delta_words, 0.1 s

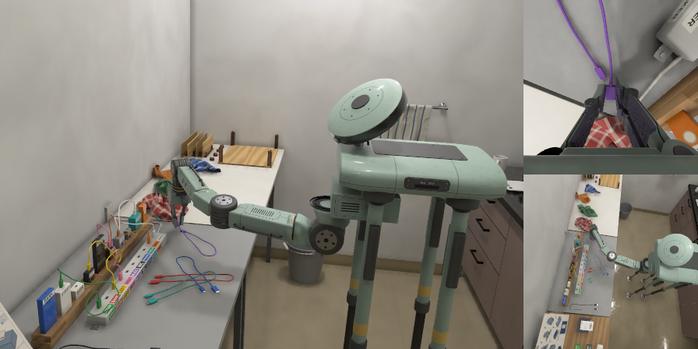R -309 867 1979, -7 99 13, -91 -1 -41, 16. Base. Camera 1734, 1 31 95, 100 -4 0

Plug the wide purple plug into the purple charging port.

R right 5 up 40 tipnear 2 cw 8 tipleft 1 close 15 B500500500
